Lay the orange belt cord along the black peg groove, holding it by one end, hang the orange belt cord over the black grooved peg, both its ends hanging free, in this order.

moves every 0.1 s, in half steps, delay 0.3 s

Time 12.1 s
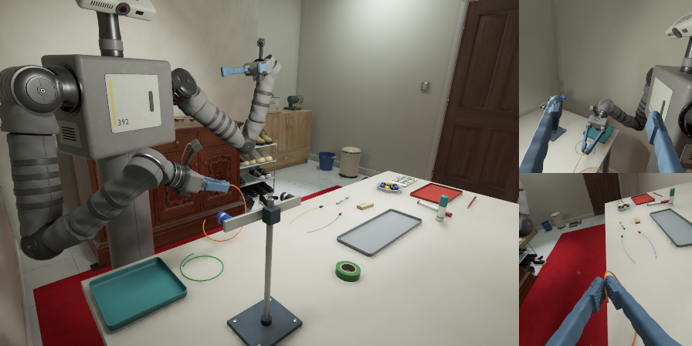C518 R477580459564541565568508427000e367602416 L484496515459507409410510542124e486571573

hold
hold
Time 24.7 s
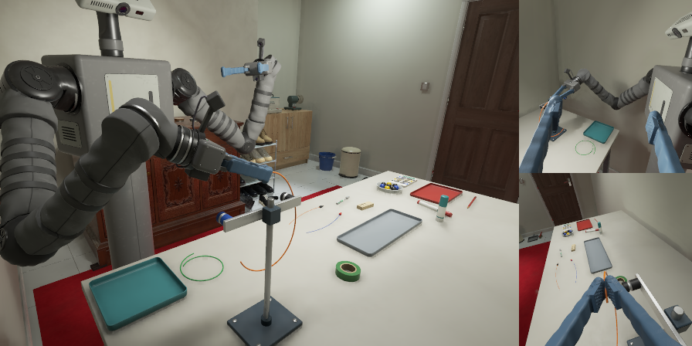C518 R506548393580541544549500413000e392578376 L484496515459507409410510542124e486571573

hold
hold
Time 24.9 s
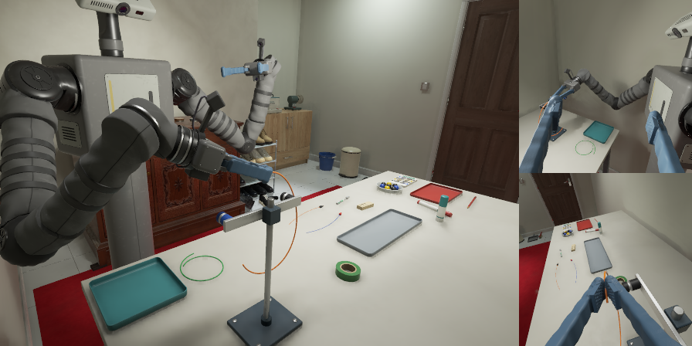C518 R506548393580541544549500413000e392578376 L484496515459507409410510542124e486571573

hold
hold
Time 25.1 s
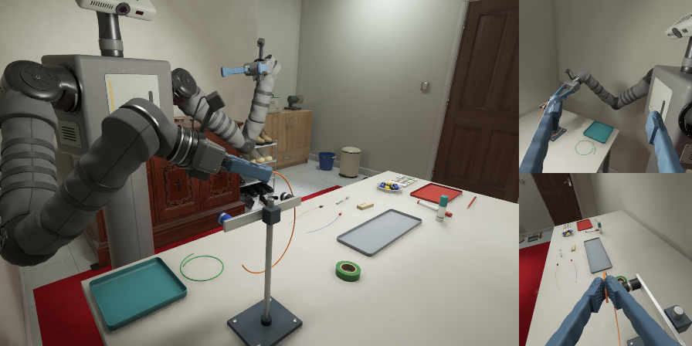C518 R506548393580541544549500413000e392578376 L484496515459507409410510542124e486571573

hold
hold
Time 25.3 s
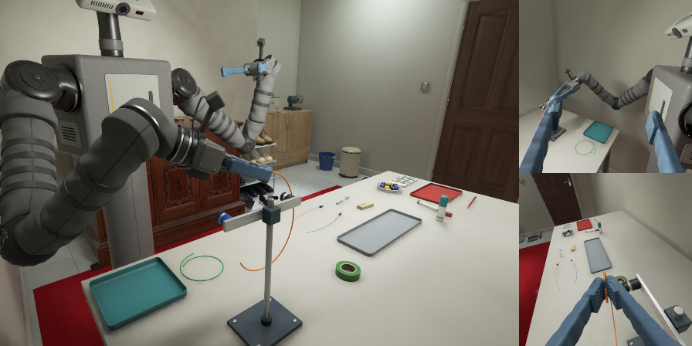C518 R506548393580541544549500413000e392578376 L484496515459507409410510542124e486571573

hold
hold
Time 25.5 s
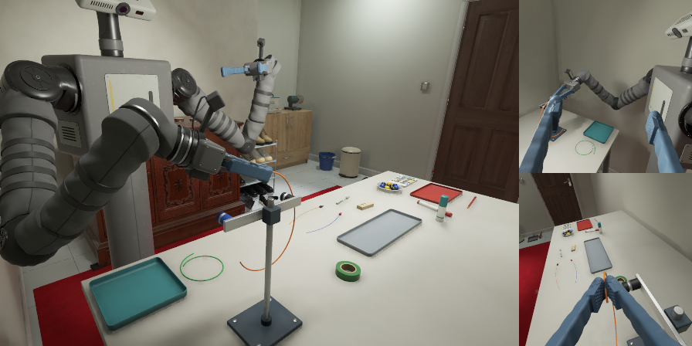C518 R506548393580541544549500413000e392578376 L484496515459507409410510542124e486571573

hold
hold
